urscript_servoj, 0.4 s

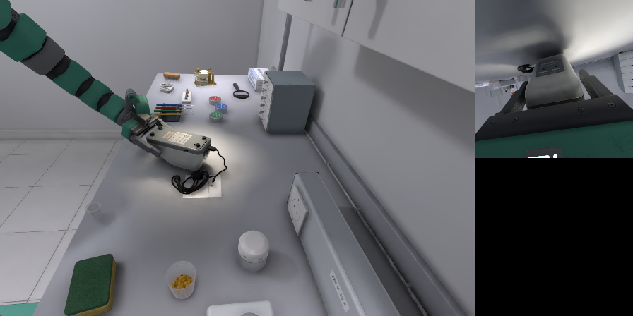R joints -25 21 -33 20 -41 19 142, 554 339 59, 82 -38 -44, 42 91 0, 96. Torso joints 375. Camera 683 -284 472, 12 79 -60, 99 -10 6
servoj([-0.4376, 0.3579, -0.5801, 0.3476, -0.7230, 0.3262, 2.4776])
rq_move(32)
set_torso([0.375])

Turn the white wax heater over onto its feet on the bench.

servoj([-0.4386, 0.3594, -0.5791, 0.3463, -0.7242, 0.3296, 2.4702])
rq_move(72)
